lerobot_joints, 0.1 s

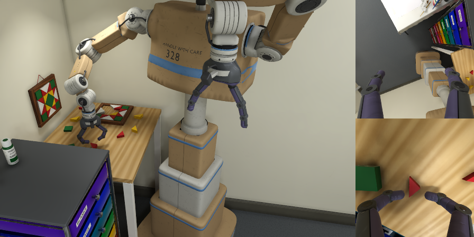R joints 25 58 -56 95 -65 -31 -39, 263 -401 34, 0 1 -100, -86 51 0, 38, tips 0 -28 130, 0 27 131. L joints 138 22 -122 86 -84 44 -127, 409 257 480, 0 0 -100, 0 -100 0, 126, tips 0 75 146, 0 -74 147. Torso joints 655. Base. Camera 983 475 840, -74 -42 -53, -51 86 3
{"right_j1.pos": 25.0, "right_j2.pos": 57.7, "right_j3.pos": -55.6, "right_j4.pos": 94.8, "right_j5.pos": -65.4, "right_j6.pos": -30.9, "right_j7.pos": -39.4, "right_grip.pos": 30, "right_thumb_x.pos": 0.0, "right_thumb_y.pos": -27.8, "right_thumb_z.pos": 130.1, "right_index_x.pos": 0.0, "right_index_y.pos": 26.9, "right_index_z.pos": 130.7, "left_j1.pos": 137.5, "left_j2.pos": 21.9, "left_j3.pos": -122.2, "left_j4.pos": 85.6, "left_j5.pos": -83.9, "left_j6.pos": 43.7, "left_j7.pos": -126.7, "left_grip.pos": 100, "left_thumb_x.pos": 0.0, "left_thumb_y.pos": 74.6, "left_thumb_z.pos": 146.0, "left_index_x.pos": 0.0, "left_index_y.pos": -74.0, "left_index_z.pos": 146.6, "t1.pos": 654.5, "forward.pos": 0.0, "left.pos": 0.0, "turn_left.pos": 0.0}

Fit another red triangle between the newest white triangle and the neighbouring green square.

{"right_j1.pos": 24.7, "right_j2.pos": 57.2, "right_j3.pos": -55.8, "right_j4.pos": 93.8, "right_j5.pos": -64.5, "right_j6.pos": -30.9, "right_j7.pos": -40.3, "right_grip.pos": 28, "right_thumb_x.pos": 0.0, "right_thumb_y.pos": -25.8, "right_thumb_z.pos": 129.1, "right_index_x.pos": 0.0, "right_index_y.pos": 24.9, "right_index_z.pos": 129.7, "left_j1.pos": 137.5, "left_j2.pos": 21.9, "left_j3.pos": -122.3, "left_j4.pos": 85.5, "left_j5.pos": -83.9, "left_j6.pos": 43.7, "left_j7.pos": -126.7, "left_grip.pos": 100, "left_thumb_x.pos": 0.0, "left_thumb_y.pos": 74.6, "left_thumb_z.pos": 146.0, "left_index_x.pos": 0.0, "left_index_y.pos": -74.0, "left_index_z.pos": 146.6, "t1.pos": 654.5, "forward.pos": 0.1, "left.pos": -0.1, "turn_left.pos": 0.0}
